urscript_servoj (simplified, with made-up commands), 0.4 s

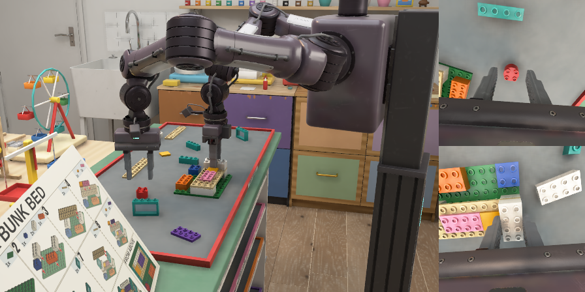R joints 104 -6 -113 91 -66 13 -5, 398 90 59, 0 0 -100, 21 -98 0, 30. L joints 111 53 -123 95 -73 11 68, 500 321 82, 0 0 -100, 88 48 0, 44. Torso joints 685. Base. Camera -184 1219 530, 43 -85 -32, -89 -45 0
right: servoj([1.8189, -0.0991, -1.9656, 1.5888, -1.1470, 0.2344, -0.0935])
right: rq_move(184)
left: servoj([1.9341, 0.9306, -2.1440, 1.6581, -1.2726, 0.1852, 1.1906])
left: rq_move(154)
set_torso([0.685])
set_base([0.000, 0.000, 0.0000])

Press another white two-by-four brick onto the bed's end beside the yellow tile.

right: servoj([1.8154, -0.1002, -1.9680, 1.5893, -1.1455, 0.2316, -0.0924])
right: rq_move(150)
left: servoj([1.9371, 0.9340, -2.1429, 1.6646, -1.2745, 0.1831, 1.1935])
set_base([0.000, 0.000, 0.0003])
